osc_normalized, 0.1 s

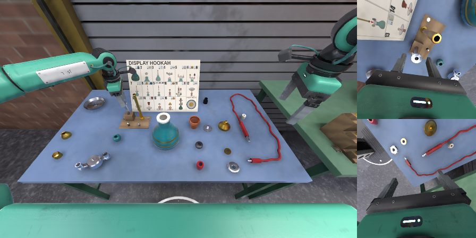R 420 -356 281, 0 0 -100, 94 -34 0, 110. L 621 290 143, 0 -1 -100, -97 -25 0, 55. Base. Head 0 48. Camera 133 0 544, 67 0 -75, 0 -100 0

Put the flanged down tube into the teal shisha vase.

[0.000, 0.000, 0.000, 0.000, 0.000, 0.000, -1.00, 0.000, 0.000, 0.000, 0.000, 0.000, 0.000, 0.00, 0.000, 0.000, 0.000, 0.000, 0.000]
